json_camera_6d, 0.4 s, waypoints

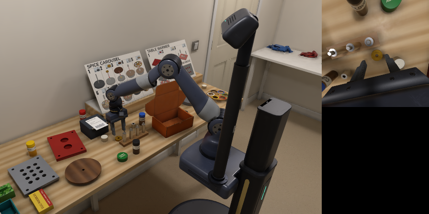R -231 130 1431, 3 90 44, -72 33 -61, 56. Base. Camera 902, 5 -86 -50
{"arm": {"position": [-0.231, 0.130, 1.431], "rotation": [0.695, 0.296, -0.655, -0.718, 0.328, -0.614], "gripper": 0.056}, "base": [0.000, 0.000, 0.000]}

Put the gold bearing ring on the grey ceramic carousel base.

{"arm": {"position": [-0.234, 0.142, 1.433], "rotation": [0.738, 0.343, -0.581, -0.674, 0.352, -0.649], "gripper": 0.056}, "base": [0.000, 0.000, 0.000]}
